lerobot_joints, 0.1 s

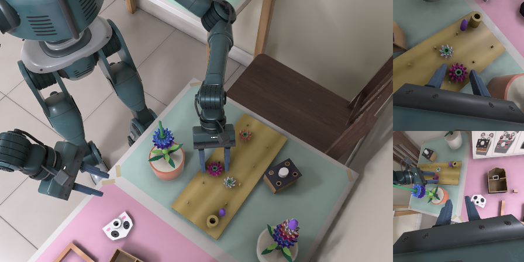R joints 54 28 -24 98 -115 97 5, 549 -142 226, 34 51 -79, 63 -75 -21, 30. L joints 50 35 -56 88 -130 62 13, 596 144 32, 49 -28 -83, -50 -86 0, 55. Torso joints 425. Camera 942 -131 1041, -41 26 -88, 56 83 -2
{"right_j1.pos": 53.6, "right_j2.pos": 27.7, "right_j3.pos": -24.3, "right_j4.pos": 97.9, "right_j5.pos": -114.6, "right_j6.pos": 97.3, "right_j7.pos": 5.3, "right_grip.pos": 28, "left_j1.pos": 50.2, "left_j2.pos": 34.6, "left_j3.pos": -56.4, "left_j4.pos": 88.2, "left_j5.pos": -130.0, "left_j6.pos": 62.5, "left_j7.pos": 13.4, "left_grip.pos": 50, "t1.pos": 424.8}

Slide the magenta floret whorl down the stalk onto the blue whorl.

{"right_j1.pos": 53.6, "right_j2.pos": 27.7, "right_j3.pos": -24.3, "right_j4.pos": 97.9, "right_j5.pos": -114.6, "right_j6.pos": 97.3, "right_j7.pos": 5.3, "right_grip.pos": 28, "left_j1.pos": 50.3, "left_j2.pos": 34.7, "left_j3.pos": -56.4, "left_j4.pos": 88.3, "left_j5.pos": -130.0, "left_j6.pos": 62.6, "left_j7.pos": 13.5, "left_grip.pos": 36, "t1.pos": 424.8}
